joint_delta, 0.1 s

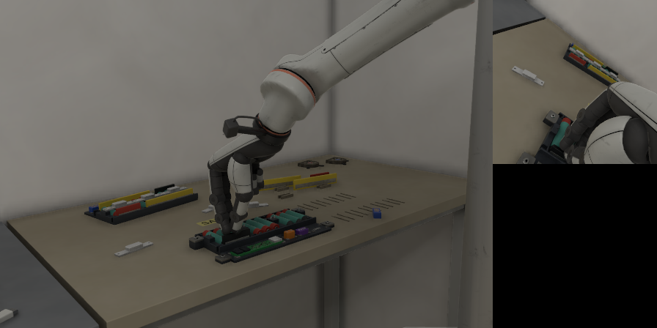R joints -58 -3 124 -31 28 29, 351 444 849, 1 2 -100, 75 66 2, 0, tips 21 65 175, 34 74 178, 9 75 178, -14 59 84, -30 58 76. Torso joints 335. Base. Camera -518 355 1149, 98 7 -21, 7 -100 -3

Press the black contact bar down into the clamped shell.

R501506506496498506500t503516494i497491497m500491496r500500500l501499501 T498 B500500500
